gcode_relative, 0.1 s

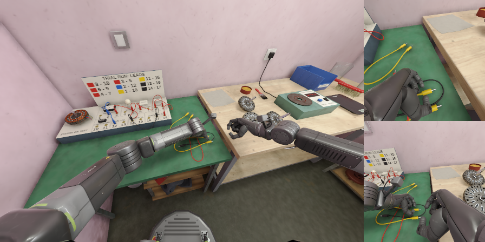R 460 -232 988, 3 67 -74, 100 -4 0, 11, tips 18 28 106, 17 66 108, 7 43 75, -10 40 66, -21 39 60. L 530 -149 863, -7 -53 -84, -92 -29 26, 11, tips 17 -28 106, 18 -66 108, 6 -43 74, -10 -40 66, -21 -39 60. Base. Head 0 45. Camera 75 -3 1458, 70 0 -71, 0 -100 0

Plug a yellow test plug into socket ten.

T1 G91 G1 X0.0 Y0.0 Z0.0 A0.0 B0.0 C0.0 S11.5
T2 G91 G1 X0.2 Y-0.1 Z-3.5 A0.1 B0.1 C-0.2 S10.4
T2 M100 (thumb) -0.1 -1.4 -0.2
T2 M100 (index) 0.2 1.8 -0.3
